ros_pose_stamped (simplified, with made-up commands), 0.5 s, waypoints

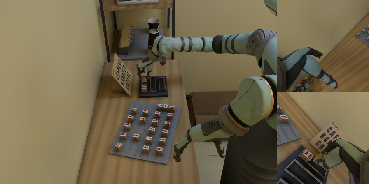R 541 -426 79, 0 1 -100, 100 -1 0, 8, tips 13 24 104, 13 53 105, 5 38 52. L 392 324 392, 0 0 -100, -100 0 0, 81, tips 13 10 103, 18 -89 104, 3 -89 105. Base. Camera 491 738 903, 6 -78 -62, -100 -3 -6
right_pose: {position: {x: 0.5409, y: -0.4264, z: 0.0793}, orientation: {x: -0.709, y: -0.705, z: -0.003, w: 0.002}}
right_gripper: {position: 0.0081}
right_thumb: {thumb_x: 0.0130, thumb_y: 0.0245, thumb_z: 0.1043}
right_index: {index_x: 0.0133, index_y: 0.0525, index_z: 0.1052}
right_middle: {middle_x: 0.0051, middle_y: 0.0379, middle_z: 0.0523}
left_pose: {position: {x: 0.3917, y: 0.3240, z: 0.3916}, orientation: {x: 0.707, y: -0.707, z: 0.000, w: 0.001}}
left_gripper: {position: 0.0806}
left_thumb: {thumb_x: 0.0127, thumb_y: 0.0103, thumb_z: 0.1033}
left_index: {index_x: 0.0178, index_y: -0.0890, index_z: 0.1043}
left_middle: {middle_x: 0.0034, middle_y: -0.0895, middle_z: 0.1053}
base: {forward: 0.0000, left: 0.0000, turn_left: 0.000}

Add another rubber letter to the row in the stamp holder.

right_pose: {position: {x: 0.5411, y: -0.4254, z: 0.0731}, orientation: {x: -0.710, y: -0.704, z: -0.002, w: 0.001}}
right_gripper: {position: 0.0000}
right_thumb: {thumb_x: 0.0159, thumb_y: 0.0517, thumb_z: 0.0921}
right_index: {index_x: 0.0179, index_y: 0.0253, index_z: 0.0914}
right_middle: {middle_x: 0.0051, middle_y: 0.0375, middle_z: 0.0530}
left_pose: {position: {x: 0.3916, y: 0.3247, z: 0.3915}, orientation: {x: 0.707, y: -0.707, z: -0.002, w: -0.002}}
base: {forward: 0.0000, left: 0.0001, turn_left: 0.000}
